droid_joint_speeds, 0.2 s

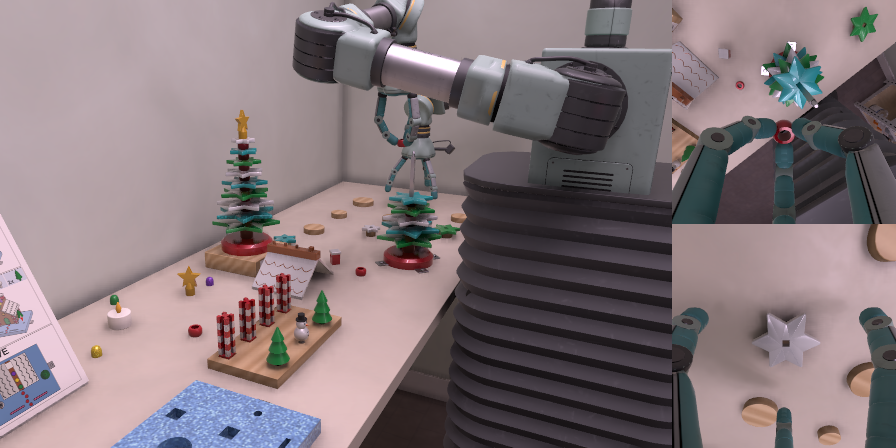R joints 91 68 -105 86 -116 91 87, 476 -491 64, 0 0 -100, 10 100 0, 142, tips 0 -82 146, 71 41 147, -71 41 147. L joints 101 10 -76 108 -113 118 -39, 371 -42 278, -4 -8 -100, -17 -98 9, 17, tips 0 17 146, 14 -9 146, -14 -8 146. Torso joints 331. Base. Camera 5 1040 455, 41 -86 -30, -90 -43 1

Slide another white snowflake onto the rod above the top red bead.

[0.01, 0.00, 0.00, 0.01, -0.01, 0.01, 0.01, 0.00, 0.000, 0.000, 0.000, 0.000, 0.000, 0.000, 0.000, 0.000, 0.000, -0.05, -0.33, 0.04, -0.20, -0.13, 0.06, 0.00, 0.98, 0.000, 0.000, 0.000, 0.000, 0.000, 0.000, 0.000, 0.000, 0.000, -0.001, 0.000, 0.000, 0.00]
